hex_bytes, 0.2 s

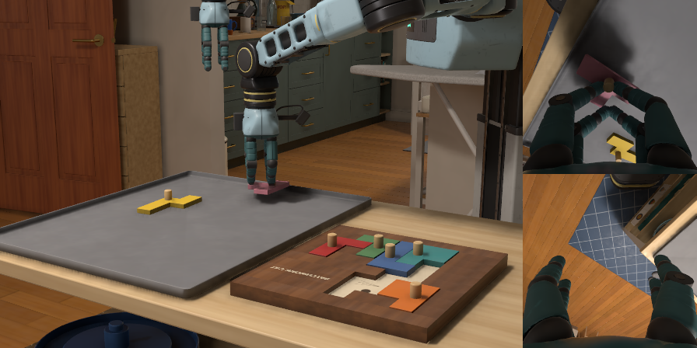R -107 159 1798, -1 100 1, 11 1 -99, 112, tips 19 -66 131, 19 66 131, -19 66 131, -19 -66 131. L -4 343 1439, 0 100 0, 7 0 -100, 7, tips 19 10 130, 19 -13 130, -19 -5 128, -19 5 128. Base. Camera 1188, 0 23 97, 100 1 0

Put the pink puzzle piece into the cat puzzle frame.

8008008008008008000008008008008008008008008008008008008008077FA6ED800800800FFF8007F17FB8008207E780080E7ED8007F27EC800800800
